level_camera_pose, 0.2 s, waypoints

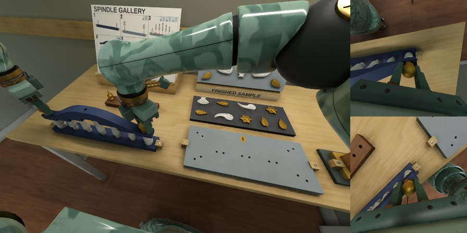R -97 332 238, 1 100 0, 73 -1 -68, 30. L -466 332 313, 0 100 -1, -82 1 57, 29. Base. Head 13 50. Camera 452, 0 76 64, 100 0 0
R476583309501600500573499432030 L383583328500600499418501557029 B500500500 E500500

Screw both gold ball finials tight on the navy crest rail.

R476583309501600500573499432025 L383583328500600499418501558046
